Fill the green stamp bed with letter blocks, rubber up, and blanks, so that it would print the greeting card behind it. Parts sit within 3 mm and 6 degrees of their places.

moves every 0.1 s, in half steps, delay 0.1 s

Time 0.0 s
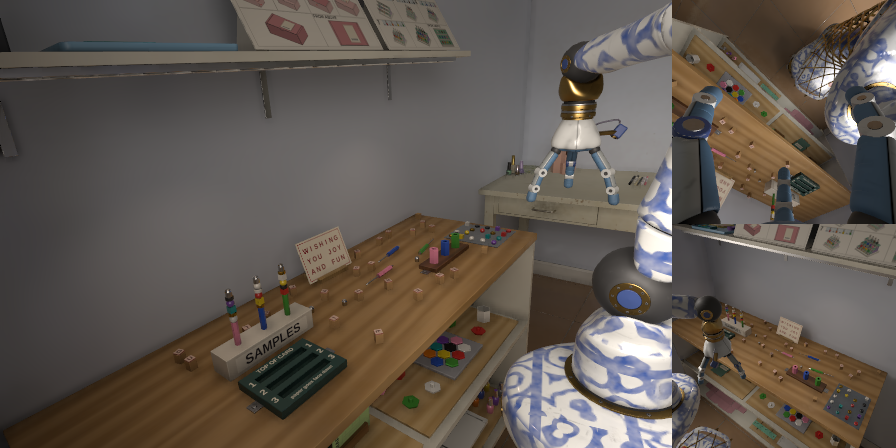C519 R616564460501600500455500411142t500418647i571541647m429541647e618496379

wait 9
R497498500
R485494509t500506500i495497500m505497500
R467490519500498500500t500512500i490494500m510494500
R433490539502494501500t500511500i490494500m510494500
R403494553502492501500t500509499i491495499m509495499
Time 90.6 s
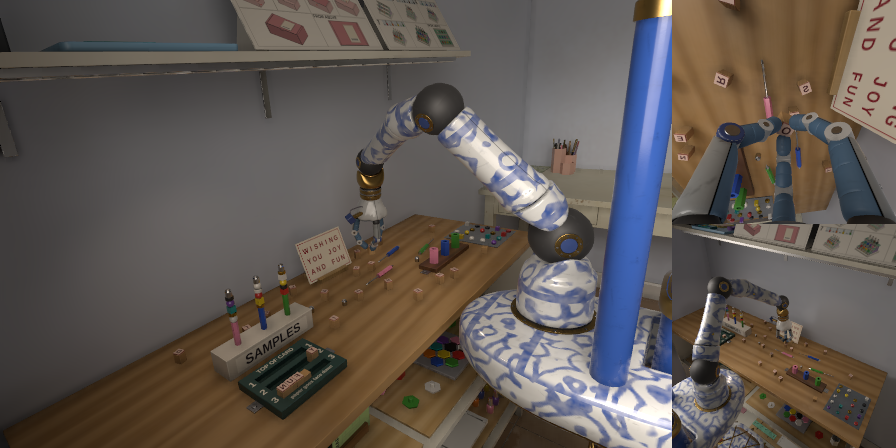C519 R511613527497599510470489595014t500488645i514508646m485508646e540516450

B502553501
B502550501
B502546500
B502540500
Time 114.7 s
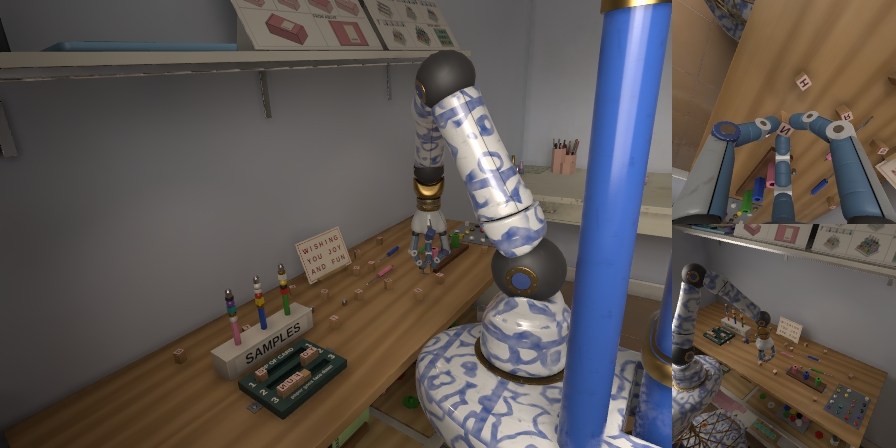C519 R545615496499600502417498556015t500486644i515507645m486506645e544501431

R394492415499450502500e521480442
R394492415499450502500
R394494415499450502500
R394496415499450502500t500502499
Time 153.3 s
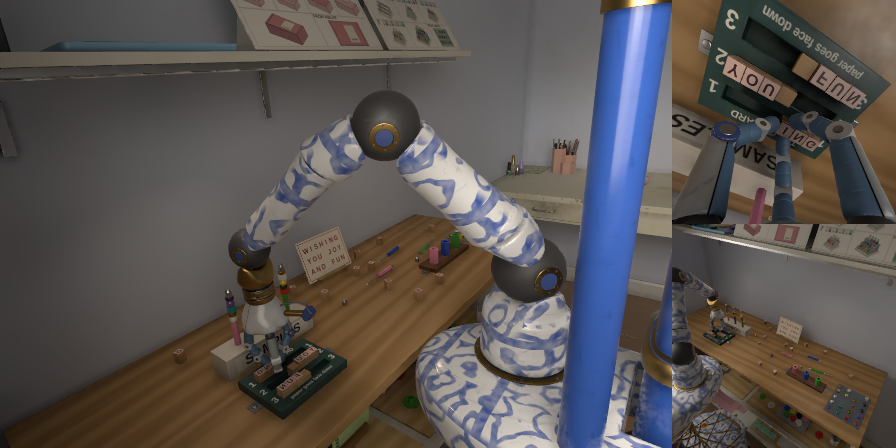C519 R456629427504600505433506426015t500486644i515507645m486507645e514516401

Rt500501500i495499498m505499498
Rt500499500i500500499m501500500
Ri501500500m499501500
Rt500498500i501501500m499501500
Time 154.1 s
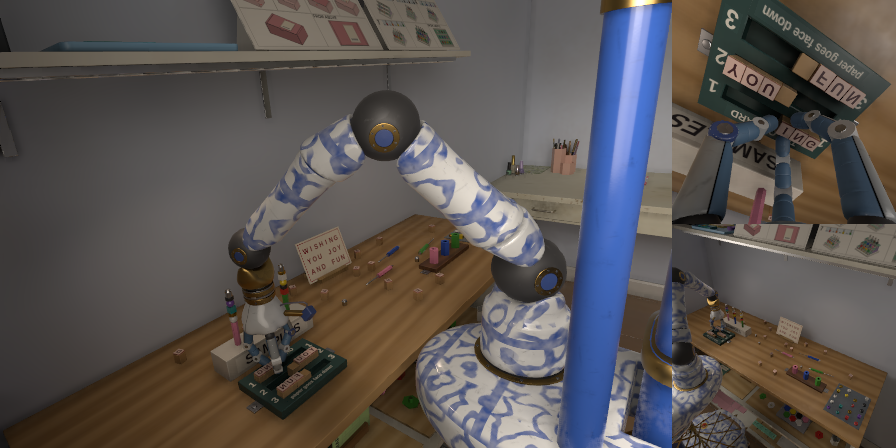C519 R456629427504600505433506426022t500482644i518508645m483508646e514516401

Rt500496502i502502501m498502501
Rt500496502m498502501
R500494500i501502501
R500486500
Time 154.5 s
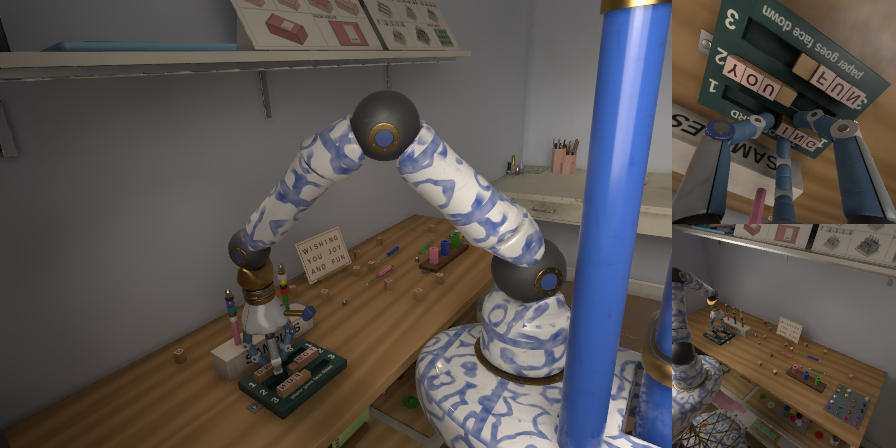C519 R456629427504600505433506426028t500478646i520510646m481511646e514516401

R508472506500506500500t500499500m499501500
R522456518497516500500t500499500i501501500
R548452536497532500500
R576462561499550502500e548462513
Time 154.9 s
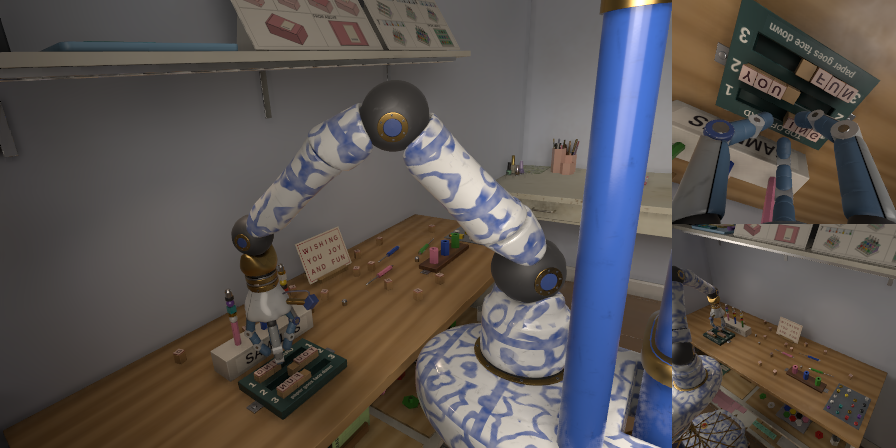C519 R461621431504600503425505434030t500477646i520511647m480511646e520511403

R594474578499562502500e550464517
R602484584499566502500e548470523
R606490585498568499500
R607494587500568500500
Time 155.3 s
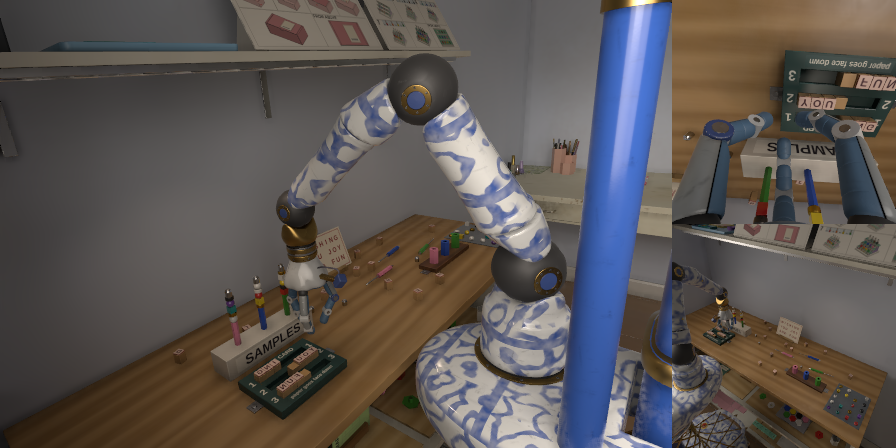C519 R482617447503600500403503474031t500477646i521512647m480512646e530504407

R606496588500568500500
R607498587500568500500
R605500587500568500500
R606500588502568501500e511498527
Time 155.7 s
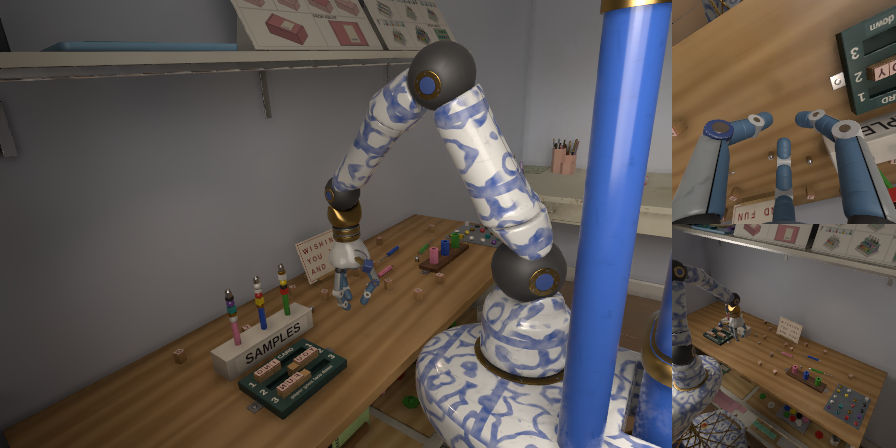C519 R504616465502600499403502523031t500477646i521512647m480512646e538501414

R607502587502568501500
R606504585503568500500
R605510587501566498500
R602514584503564500500
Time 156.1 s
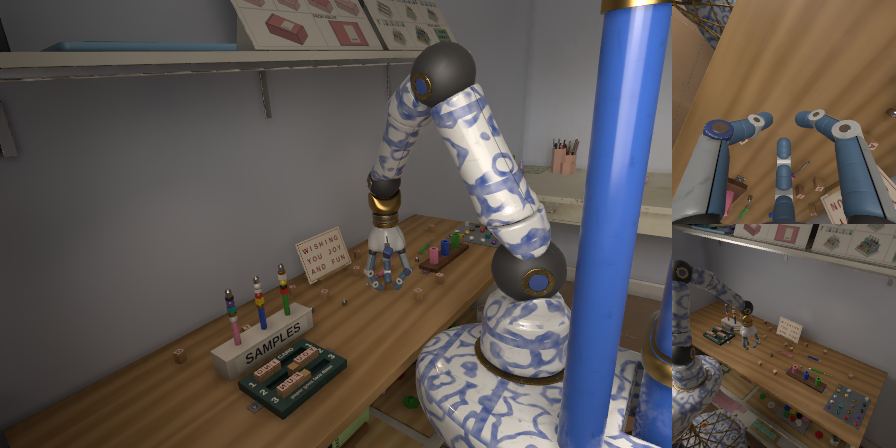C519 R526617483500600499425501566031t500477646i521512647m480512646e538502422

R586516569503556500500
R559514548503540500500e480520538
R531512528501522498500
R512506510
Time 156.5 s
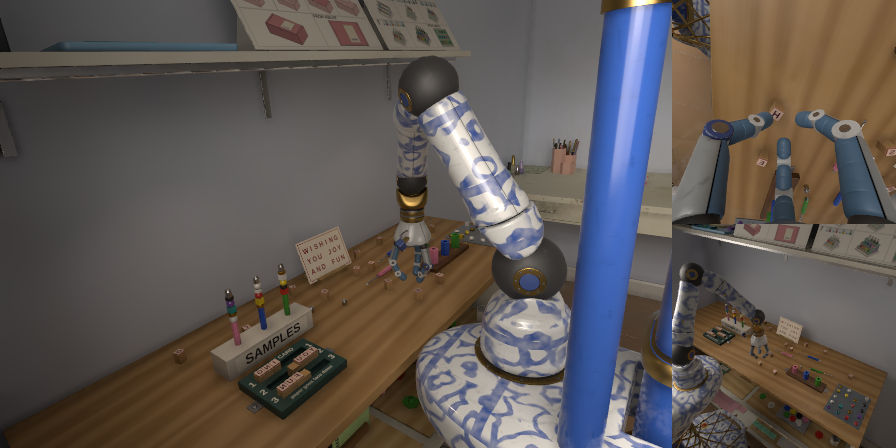C519 R540621493499600499449500586031t500477646i521512647m480512646e534506431

hold
hold
hold
hold
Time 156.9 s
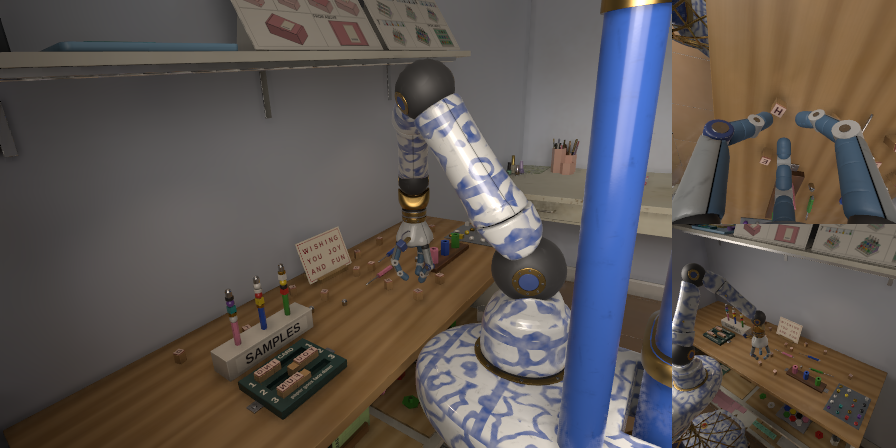C519 R540621494500600500449500586031t500477646i521512647m480512646e534506431

hold
R503506497500502500500
R503514493
R507524488500504500500
R508530486502504501500
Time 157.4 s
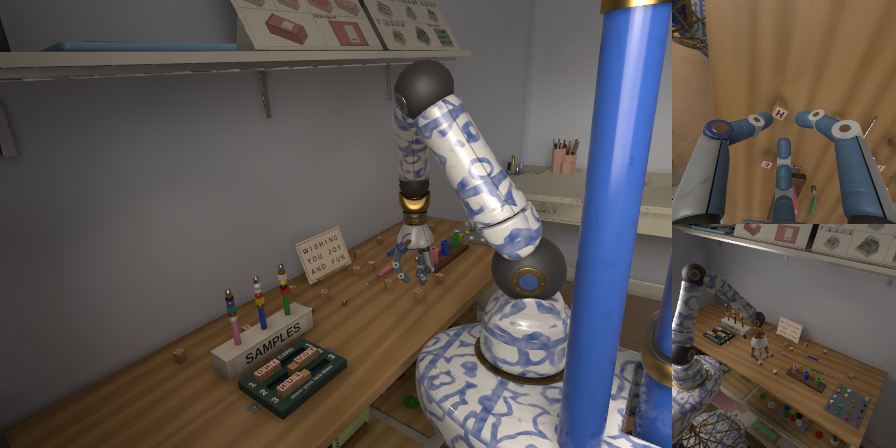C519 R541624492500600500451500587031t500477646i521512647m480512646e534506432

R505530491
R504528495500502500500
R501522498
R500514500
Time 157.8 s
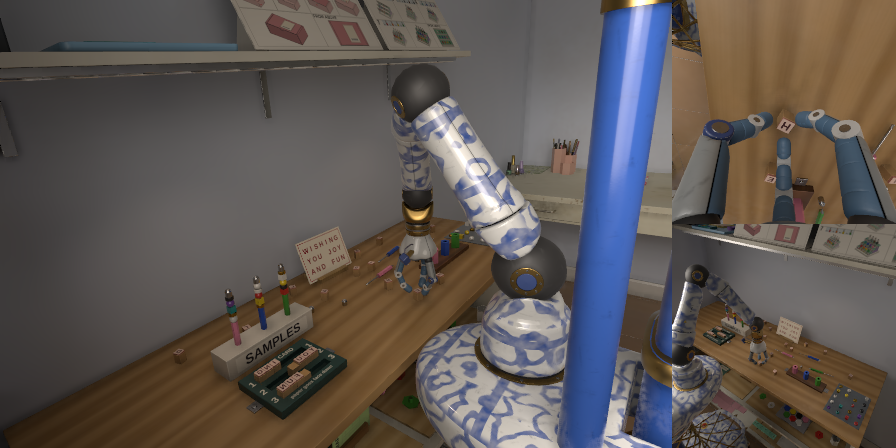C519 R542629491500600500452500588031t500477646i521512647m480512646e532508434

R500506500
R500502500
hold
Rt500502500i498499500m502499500
Rt500508500i493496500m507496500
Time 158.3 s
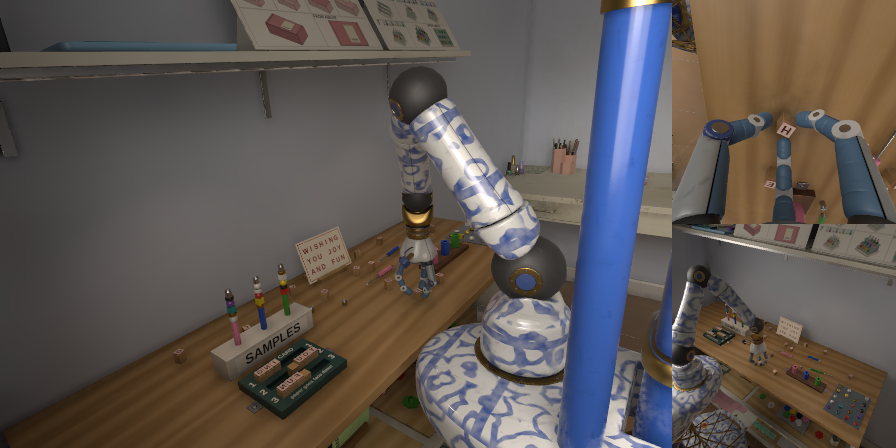C519 R542630491499600500452500588030t500477646i520512647m480511646e532508435

Rt500511500i490494500m510494500
Rt500502500i498499499m502499499
Rt500503498i494497497m506497497
Rt500504496i491496494m509496494
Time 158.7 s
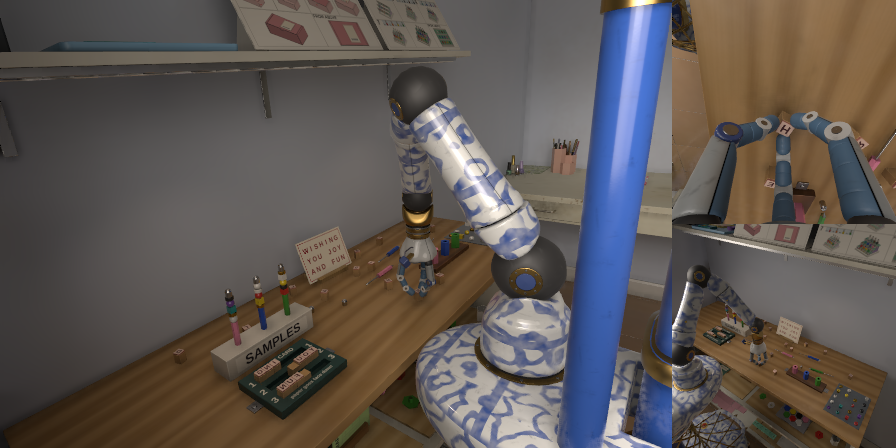C519 R542630491499600500452500588018t500484646i516508646m484508646e532508435

Rt500507497i489495495m511495495
Rt500505498
hold
hold
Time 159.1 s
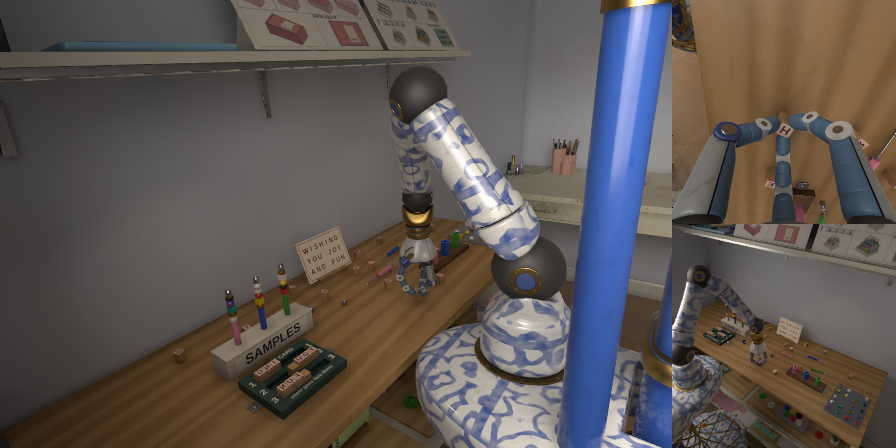C519 R542630491499600500452500588015t500486645i515507646m485507646e532508435

R500492500i490496495m510496495
R497480500500498500500
R488462493500490500500
R472450480500478500500
